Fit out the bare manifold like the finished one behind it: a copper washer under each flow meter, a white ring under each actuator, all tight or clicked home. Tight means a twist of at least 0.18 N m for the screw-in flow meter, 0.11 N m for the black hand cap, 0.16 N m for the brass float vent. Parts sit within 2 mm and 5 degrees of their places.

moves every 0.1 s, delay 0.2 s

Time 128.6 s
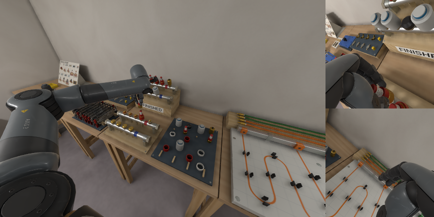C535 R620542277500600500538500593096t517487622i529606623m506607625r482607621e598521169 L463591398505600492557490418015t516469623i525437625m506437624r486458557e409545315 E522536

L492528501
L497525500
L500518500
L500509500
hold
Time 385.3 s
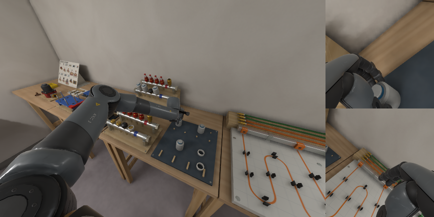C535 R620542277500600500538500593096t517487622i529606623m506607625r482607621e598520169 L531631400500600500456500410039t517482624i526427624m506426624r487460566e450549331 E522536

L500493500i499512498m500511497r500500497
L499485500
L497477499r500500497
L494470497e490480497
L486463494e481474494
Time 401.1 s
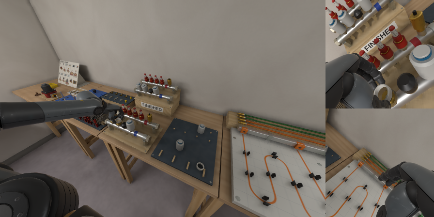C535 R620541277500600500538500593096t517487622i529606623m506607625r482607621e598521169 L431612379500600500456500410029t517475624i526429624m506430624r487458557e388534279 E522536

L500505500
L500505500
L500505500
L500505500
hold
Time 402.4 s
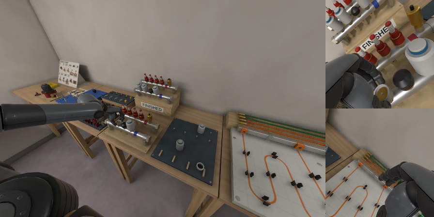C535 R620541277500600500538500593096t517487622i529606623m506607625r482607621e598521169 L431615379500600500456500410032t517477624i526428624m506429625r487458557e388534280 E522536

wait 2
L500493500t500503500i500498500m500498500r500501505
L501485499t500508500i501493500m500493500
L505477498m500493500r500501505
L511472497r500501506
L522471494
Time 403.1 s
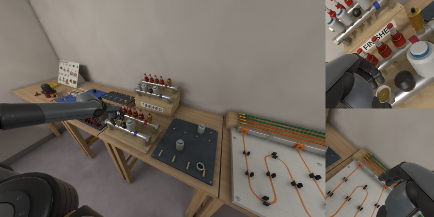C535 R620541277500600500538500593096t517487622i529606623m506607625r482607621e598520169 L431612378500600500456500410041t517482624i526424624m506424625r487459560e388534279 E522536

L533473491
L542480488
L549486486
L552493485
L553498485
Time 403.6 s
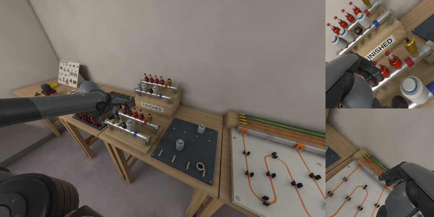C535 R620541277500600500538500593096t517487622i529606623m506607625r482607621e599521169 L446598374500600500456500410051t516487624i527420624m506420625r487460566e387533278 E522536

L552502485
L552505485
L552507485e518493531
L551509485
L552510485
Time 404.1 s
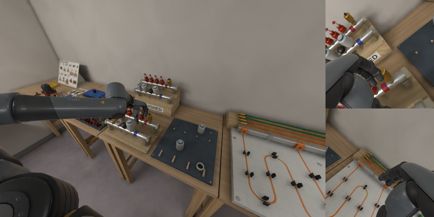C535 R620541277500600500538500593096t517487622i529606623m506607625r482607621e598521169 L474597366500600500456500410051t516487624i527420624m506420625r487460566e393531290 E522536

L551513484
L550514485
L549516486e539500535
L547518486e541501532
L544518487
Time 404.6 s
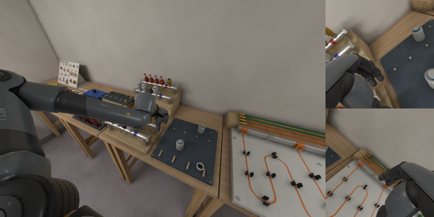C535 R620541277500600500538500593096t517487622i529606623m506607625r482607621e598520169 L503604357500600500456500410051t517487624i527420624m506420625r487460566e408529309 E522536

L536518489
L528518491
L518516495
L509512497
L503506499
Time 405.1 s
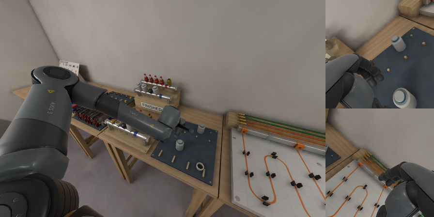C535 R620542277500600500538500593096t517487622i529606623m506607625r482607621e598520169 L524614351500600500456500410051t517487624i527420624m506420625r487460566e428532324 E522536

L500502500
hold
hold
L500504500
L500509500
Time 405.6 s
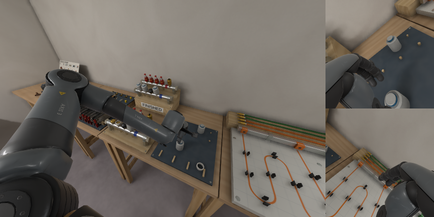C535 R620542277500600500538500593096t517487622i529606623m506607625r482607621e598520169 L527618350500600500456500410051t517487624i527420624m506420625r487460566e431534325 E522536

L500515500e505506503
L500519499e506506503
L500520499e505510504
L500519500e504512504
L499516500
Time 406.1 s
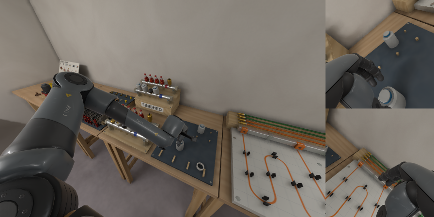C535 R620541277500600500538500593096t517487622i529606623m506607625r482607621e598520169 L527624350500600500456500410051t517487624i527420624m506420625r487460566e433537327 E522536

L499512500
L500506500
hold
hold
Lt500495500i500503500m500503500
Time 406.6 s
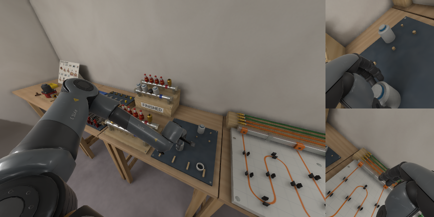C535 R620542277500600500538500593096t517487622i529606623m506607625r482607621e598520169 L527632350500600500456500410051t517487624i527420624m506420625r487460566e434542328 E522536

Lt500493500i500505500m500505500
Lm500505500
Lt500495500i500504500m500505500
Lt500496500i500504500m500505500
Lt500500499i500499500m500501500
Lt501492499i500502500m500503499r500499499
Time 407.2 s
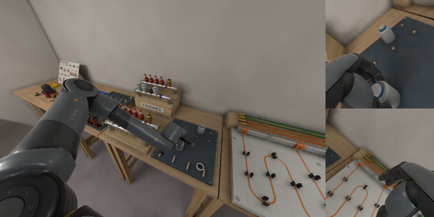C535 R620542277500600500538500593096t517487622i529606623m506607625r482607621e598520169 L527632350500600500456500410040t517481624i526424624m506425625r487460566e434542328 E522536

Lt501484497i500506499m500506498r500500497
Lt502482497i499508499m500508498
Lt501487497i500506499m500507498r500500497
L500499500t501485497i499508499m500509498r500500497
L500493500r500500497
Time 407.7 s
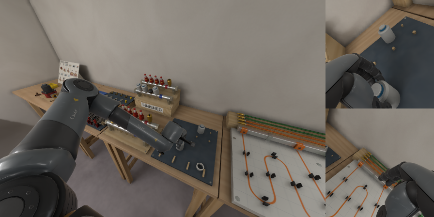C535 R620542277500600500538500593096t517487622i529606623m506607625r482607621e598520169 L527632350500600500456500410037t517479624i526425624m506426625r487460564e434542328 E522536

L499485500i499509499r500500497
L496477501t501484497r500500497
L492470502t501483496m500509497
L484464504t501480495i499510498m500510497r500499498e479477486
L475461508t502479495m500511497e471476480
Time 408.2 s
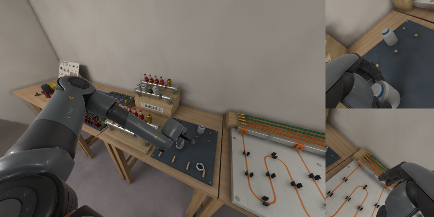C535 R620542277500600500538500593096t517487622i529606623m506607625r482607621e598520169 L526626350500600500456500410037t517479624i526426625m506426625r487460559e432539327 E522536

L467463510r500499499e465481475
L461465512r500499499
L457470512
L454473513
L454476514
